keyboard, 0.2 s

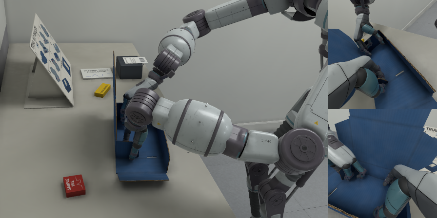R -26 735 1153, 8 93 -36, -99 3 -15, 51, tips 21 9 153, 21 106 155, 9 55 93. L -30 750 964, -10 98 -16, 20 -14 -97, 19, tips 22 -53 151, 31 -70 151, 6 -115 148. Base. Camera 772, 5 50 86, 99 -10 0

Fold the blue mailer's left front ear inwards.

R> f5 x1 L> x15
